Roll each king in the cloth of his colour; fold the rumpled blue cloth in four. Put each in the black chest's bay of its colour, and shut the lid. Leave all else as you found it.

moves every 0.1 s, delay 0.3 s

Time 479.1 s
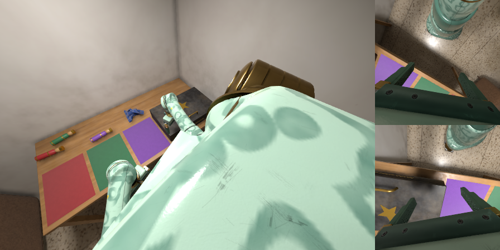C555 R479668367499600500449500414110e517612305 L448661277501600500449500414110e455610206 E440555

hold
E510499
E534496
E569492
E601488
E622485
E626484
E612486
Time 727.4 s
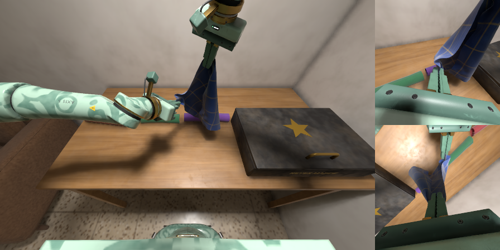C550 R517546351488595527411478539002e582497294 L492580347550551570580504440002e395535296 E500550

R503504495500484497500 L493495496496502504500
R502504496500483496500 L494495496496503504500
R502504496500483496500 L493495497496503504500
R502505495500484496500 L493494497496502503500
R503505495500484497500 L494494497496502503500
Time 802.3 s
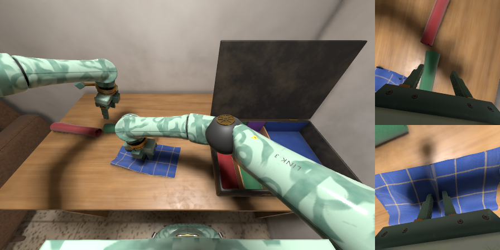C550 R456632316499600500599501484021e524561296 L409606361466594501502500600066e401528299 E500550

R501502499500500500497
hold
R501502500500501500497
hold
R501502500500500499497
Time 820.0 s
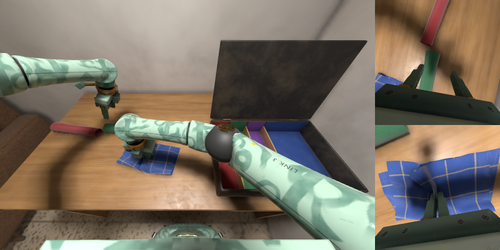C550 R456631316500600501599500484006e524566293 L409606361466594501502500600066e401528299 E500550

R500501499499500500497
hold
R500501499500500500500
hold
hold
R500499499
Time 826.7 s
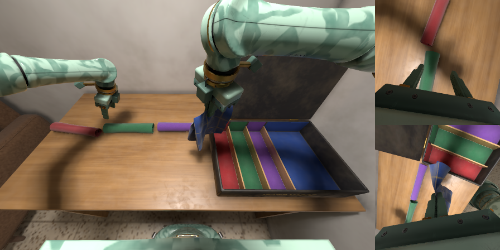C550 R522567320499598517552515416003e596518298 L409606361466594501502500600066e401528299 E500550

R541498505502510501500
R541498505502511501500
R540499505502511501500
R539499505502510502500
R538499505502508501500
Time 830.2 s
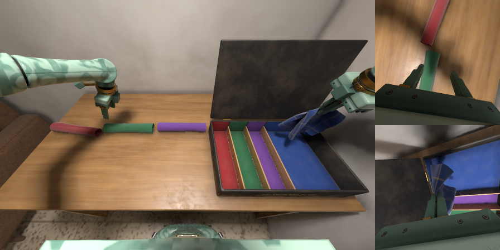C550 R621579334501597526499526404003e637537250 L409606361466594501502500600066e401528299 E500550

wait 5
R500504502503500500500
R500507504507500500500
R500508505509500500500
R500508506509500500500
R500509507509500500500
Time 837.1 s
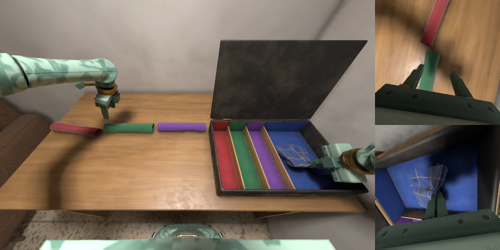C550 R620618300500594533499533406003e639535219 L409606361466594501502500600066e401528299 E500550

R500511493494500500500
R500507495
hold
hold
hold
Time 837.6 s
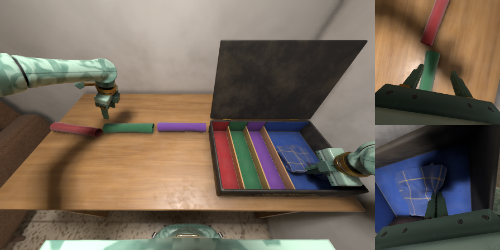C550 R621624297500597523499523403003e639536223 L409606361466594501502500600066e401528299 E500550

hold
hold
R500500500500500500528
hold
hold
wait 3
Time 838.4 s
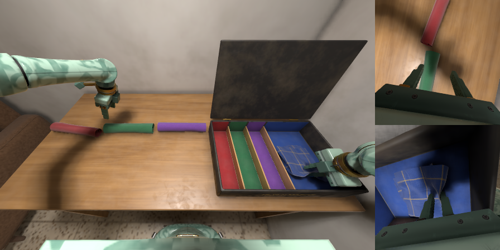C550 R620625296500597523499523403031e639536223 L409606361466594501502500600066e401528299 E500550

R500498495
R500496490e499499488
R500494488
R500492490
R500488492499500500500
R500485493
R499482495499500500500
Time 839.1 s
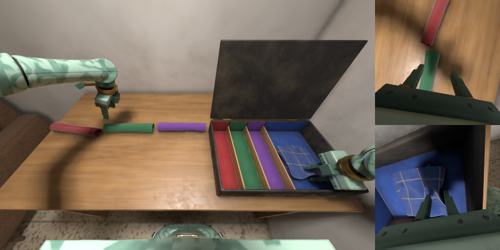C550 R620623293500597523499523403031e639536220 L409606361466594501502500600066e401528299 E500550

R499479496
R499478499498500500500
R498477503
R496476507498500500500
R495475510
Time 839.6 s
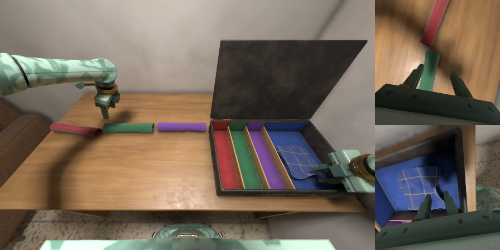C550 R620614290501598521499521402031e637532213 L409606361466594501502500600066e401528299 E500550

R494474514498501501500
R494475515
R495483511499500500500
hold
hold
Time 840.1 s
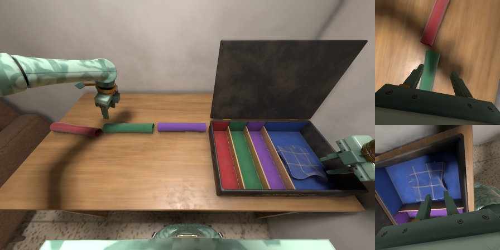C550 R618602294500598518498518402031e638532216 L409606361466594501502500600066e401528299 E500550

hold
hold
R506513498499500500492
R511526496498500500500e500506504
R513531496497500500492
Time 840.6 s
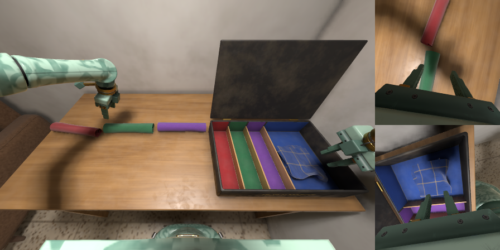C550 R617598297500598517498517402031e638533219 L409606361466594501502500600066e401528299 E500550

R511528497497500500500
R508524496497500500500
R506522496497500500500
R504519497
R502516498499500500500
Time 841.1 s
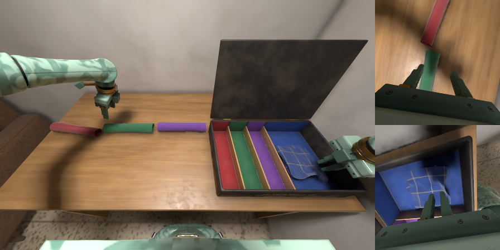C550 R622611296500599513498513401015e639534221 L409605361466594501502500600066e401528299 E500550

R500514497
R500512497499500500500
R501511498
R501509499
R500509498
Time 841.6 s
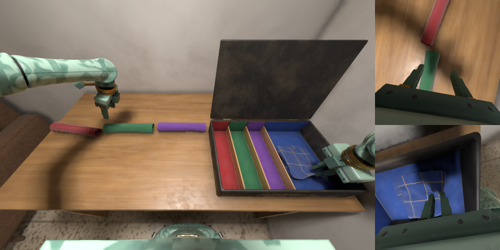C550 R624620294500600510498510400015e639536224 L409605361466594501502500600066e401528299 E500550

R500508498
R500507498
R500506498
R500505498
R500504498
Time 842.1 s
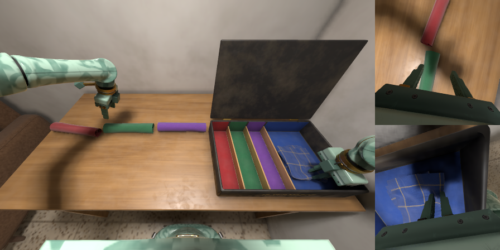C550 R624625294500600509498509400015e639537226 L409605361466594501502500600066e401528299 E500550

hold
R500501499
hold
hold
R500496500
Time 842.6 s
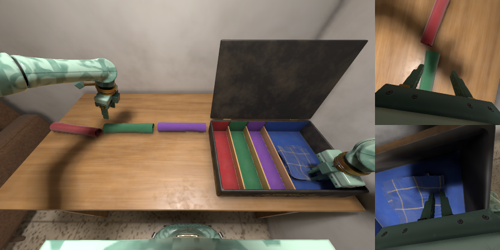C550 R624628293500600509498509400015e639537227 L409605361466594501502500600066e401528299 E500550

R500492500
R500488500
R499485500
R498481501
R496477503502500500500
R494472506
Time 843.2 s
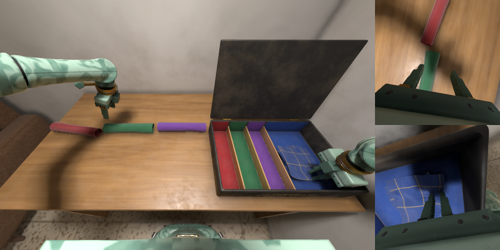C550 R624625293500600509498509400015e639536226 L409606361466594501502500600066e401528299 E500550

R492468508502500500500
R489463510502500500500e500501497
R488463510502500500500
R493475507502500500500
hold
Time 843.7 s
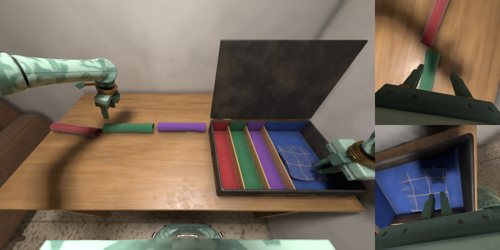C550 R622612295500599512498512401015e639534222 L409605361466594501502500600066e401528299 E500550

R500499500
hold
R497499501500500500540
R485494507499500500540
R471488514499500500540
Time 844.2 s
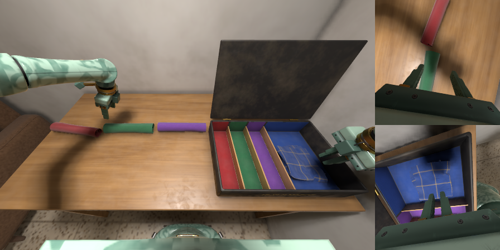C550 R619602298500599514498514401015e639535222 L409606361466594501502500600066e401528299 E500550

R463486518499500500518 L500500500
R462486518499500500500
R461488517
R462490517499500500500
R461493517
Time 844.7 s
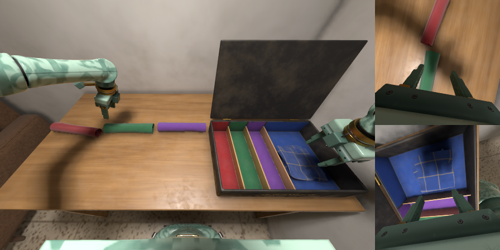C550 R606597304500599513498513401069e639538235 L409606361466594501502500600066e401528299 E500550

R460495517499500500500
R459498516
R458499516499500501500e482503544
R456500516499500501500
R456500515499500500500
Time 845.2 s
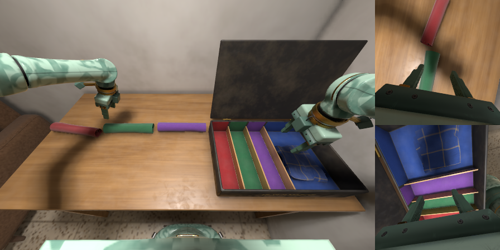C550 R588593312501599511498511401069e636542253 L409606361466594501502500600066e401528299 E500550

R455500514
R455500515499500500500
R455500515
R455501515499500501500
R456501515
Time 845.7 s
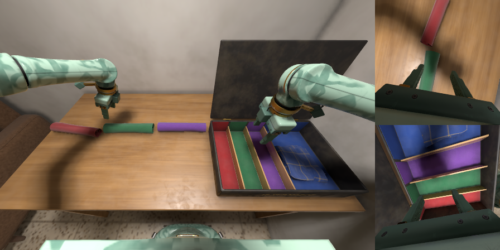C550 R565593321501600509498509400069e625544276 L409606361466594501502500600066e401528299 E500550

R457501514499500501500
R459501514
R461501516499500500500
R461502517
R461503518
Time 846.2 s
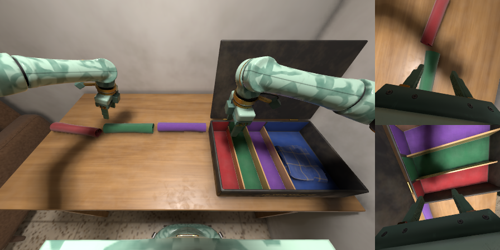C550 R542594329500600506498506400069e606544294 L409606361466594501502500600066e401528299 E500550

R461504519499500501500
R461506519
R462507519499500501500
R464508519
R468509518499500500500
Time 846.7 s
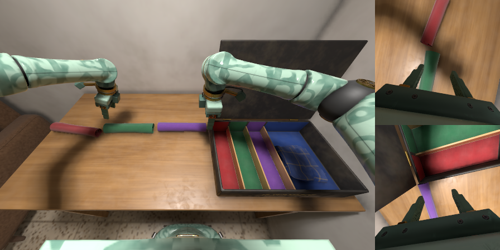C550 R521595339501600504498504400069e585544305 L409606361466594501502500600066e401528299 E500550

R471510517
R475511515499501501500
R480511513
R485513511
R488514509
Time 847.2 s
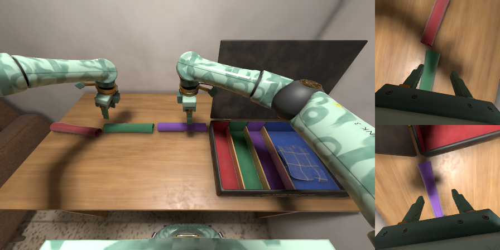C550 R502600349501600501498501400069e562547308 L409606361466594501502500600066e401528299 E500550

R491516508
R492517507
R494519505
R496518504
R499511502
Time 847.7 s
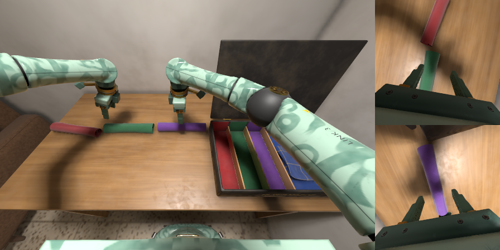C550 R494607355500600500497500400069e548550307 L409606361466594501502500600066e401528299 E500550

hold
R500500500
hold
hold
R499508498
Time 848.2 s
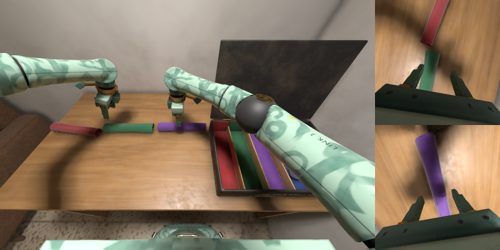C550 R492614357500600500497500400069e543553305 L409606361466594501502500600066e401528299 E500550

R499517498
R499520498
R500519499
R500518499
R500516499
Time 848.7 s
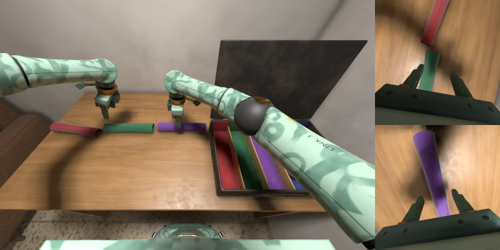C550 R491618356500600500497500400069e541555304 L409606361466594501502500600066e401528299 E500550

R500515500
R500514500
R500508499
hold
hold
